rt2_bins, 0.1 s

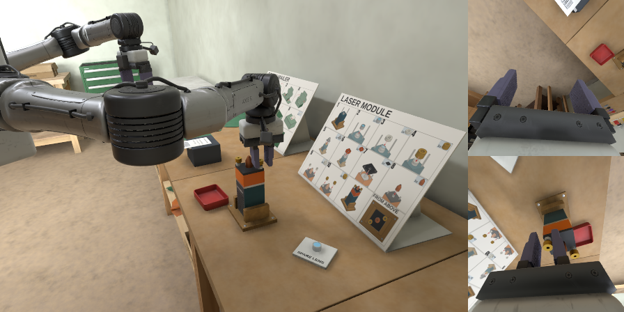R 431 -572 180, 0 0 -100, -78 62 -1, 22. L 441 -80 330, 0 0 -100, 0 -100 0, 94. Base. Camera -128 -963 495, 69 60 -40, 63 -77 -6

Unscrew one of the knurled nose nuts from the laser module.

0 128 128 128 128 128 131 223 128 128 128 128 128 128 0 128 128 128
